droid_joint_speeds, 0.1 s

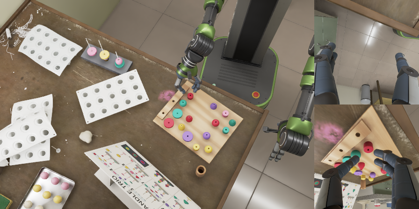R joints 0 -13 106 -29 -58 -105, 486 -237 72, 31 19 -93, -52 86 0, 31, tips 0 -25 146, 12 24 146, -12 24 146. L joints -5 46 30 4 -116 6, 627 163 94, 0 0 -100, -100 0 0, 126, tips 0 75 145, 12 -74 147, -12 -74 147. Torso joints 691. Camera 1074 -136 1357, -35 -16 -92, -28 96 -6

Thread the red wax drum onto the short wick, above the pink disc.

[0.00, 0.00, 0.00, 0.00, 0.00, 0.00, 0.75, 0.000, 0.000, 0.000, 0.000, 0.000, 0.000, 0.000, 0.000, 0.000, 0.00, 0.00, 0.00, 0.00, 0.00, 0.00, 0.00, 0.000, 0.000, 0.000, 0.000, 0.000, 0.000, 0.000, 0.000, 0.000, 0.000]
